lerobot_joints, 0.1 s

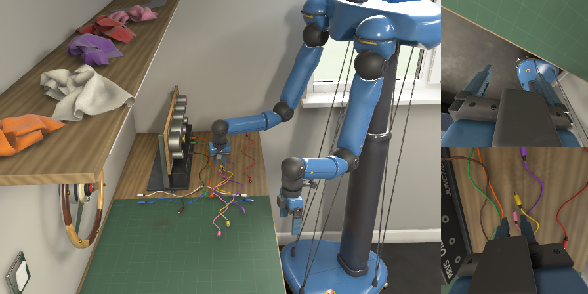R joints -8 18 76 -16 -99 104, 535 -208 905, -4 -28 -96, -99 13 0, 27. L joints 25 9 105 0 -114 -25, 439 387 982, 0 0 -100, 0 -100 0, 94. Torso joints 801. Base. Camera 969 1509 1958, -22 -85 -48, -96 27 -3
{"right_j1.pos": -8.5, "right_j2.pos": 18.3, "right_j3.pos": 76.3, "right_j4.pos": -15.7, "right_j5.pos": -98.9, "right_j6.pos": 104.0, "right_grip.pos": 28, "left_j1.pos": 25.4, "left_j2.pos": 8.7, "left_j3.pos": 104.9, "left_j4.pos": 0.0, "left_j5.pos": -113.6, "left_j6.pos": -25.4, "left_grip.pos": 100, "t1.pos": 800.6, "forward.pos": 0.0, "left.pos": 0.0, "turn_left.pos": 0.0}

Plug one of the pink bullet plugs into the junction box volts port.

{"right_j1.pos": -8.5, "right_j2.pos": 18.1, "right_j3.pos": 76.4, "right_j4.pos": -15.5, "right_j5.pos": -98.8, "right_j6.pos": 104.1, "right_grip.pos": 28, "left_j1.pos": 25.5, "left_j2.pos": 8.8, "left_j3.pos": 104.9, "left_j4.pos": 0.0, "left_j5.pos": -113.6, "left_j6.pos": -25.5, "left_grip.pos": 100, "t1.pos": 800.6, "forward.pos": -0.1, "left.pos": 0.1, "turn_left.pos": 0.0}
